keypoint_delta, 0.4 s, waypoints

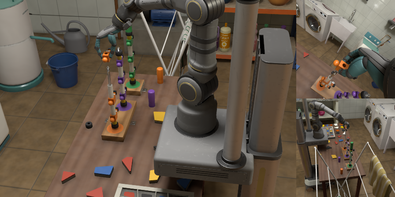R -179 707 1264, -4 97 -22, -98 1 19, 16, tips 12 25 104, 19 53 105, 5 54 105. Base. Camera 1069, -3 58 81, 100 4 0

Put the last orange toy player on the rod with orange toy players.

R500555501484499499512499493t501517495i499492498m500491497 B500500500
